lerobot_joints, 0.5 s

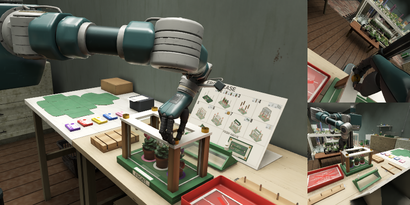R joints 89 62 -107 97 -72 102 35, 394 -313 212, 0 -1 -100, -100 0 0, 16, tips 14 31 124, 24 63 125, 6 62 125, -10 42 56, -22 42 51. Torso joints 860. Base. Camera -139 -849 565, 61 73 -30, 77 -64 1
{"j1.pos": 88.6, "j2.pos": 61.6, "j3.pos": -107.3, "j4.pos": 97.2, "j5.pos": -72.2, "j6.pos": 102.3, "j7.pos": 35.3, "grip.pos": 17, "thumb_x.pos": 13.7, "thumb_y.pos": 31.1, "thumb_z.pos": 123.8, "index_x.pos": 23.8, "index_y.pos": 63.1, "index_z.pos": 124.8, "middle_x.pos": 5.6, "middle_y.pos": 61.5, "middle_z.pos": 124.9, "ring_x.pos": -9.8, "ring_y.pos": 42.0, "ring_z.pos": 56.0, "little_x.pos": -21.9, "little_y.pos": 42.0, "little_z.pos": 50.7, "t1.pos": 860.2, "forward.pos": 0.0, "left.pos": 0.0, "turn_left.pos": 0.0}

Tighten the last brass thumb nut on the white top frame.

{"j1.pos": 87.3, "j2.pos": 65.8, "j3.pos": -104.9, "j4.pos": 95.8, "j5.pos": -65.2, "j6.pos": 96.2, "j7.pos": 49.6, "grip.pos": 1, "thumb_x.pos": 18.6, "thumb_y.pos": 52.9, "thumb_z.pos": 115.7, "index_x.pos": 22.0, "index_y.pos": 53.1, "index_z.pos": 121.9, "middle_x.pos": 5.7, "middle_y.pos": 53.7, "middle_z.pos": 121.0, "ring_x.pos": -9.8, "ring_y.pos": 43.0, "ring_z.pos": 56.0, "little_x.pos": -21.5, "little_y.pos": 42.0, "little_z.pos": 50.5, "t1.pos": 860.3, "forward.pos": 0.1, "left.pos": 0.0, "turn_left.pos": 0.0}
